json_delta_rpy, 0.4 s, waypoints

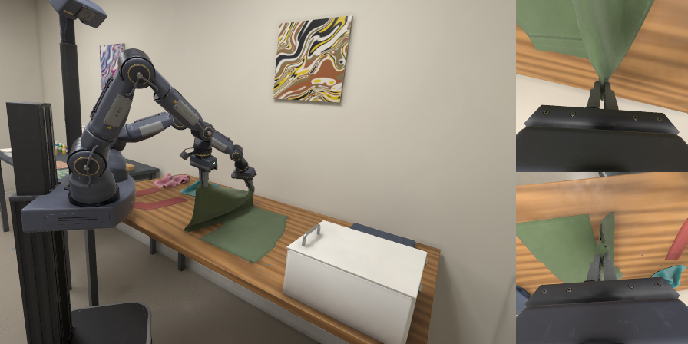R 452 -125 226, 9 17 -98, -59 80 9, 5. L 747 153 118, 47 15 -87, -58 79 -18, 7. Base. Camera 290 -1239 550, 32 92 -23, 95 -31 8

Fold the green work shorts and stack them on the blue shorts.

{"right": {"position": {"x": -13.8, "y": 19.5, "z": -0.1}, "rotation": {"roll": 0.0, "pitch": 0.1, "yaw": 0.0}, "grip": 0.06}, "left": {"position": {"x": -13.6, "y": 19.5, "z": 0.1}, "rotation": {"roll": 0.1, "pitch": -0.1, "yaw": 0.0}, "grip": 0.07}, "base": {"forward": 12.2, "left": -16.7, "turn_left": 0.1}}
